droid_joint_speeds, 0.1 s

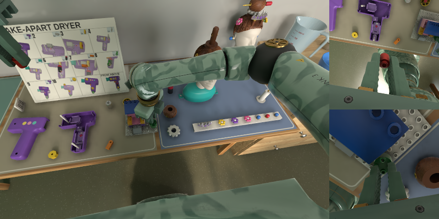R joints 86 12 -100 95 105 -95 57, 435 -4 57, -1 0 -100, 83 -56 0, 13. L joints 120 52 -85 110 158 -132 107, 440 245 355, 0 0 -100, -3 -100 0, 14. Torso joints 285. Base. Head -9 57. Camera 157 -10 546, 53 -8 -84, -15 -99 0

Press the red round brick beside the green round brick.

[0.33, 0.04, 0.07, 0.19, 0.38, -0.17, 0.15, 0.88, 0.00, 0.00, 0.00, 0.00, 0.00, 0.00, 0.00, 1.00, 0.000, 0.000, 0.000, 0.00, 0.00, 0.00]
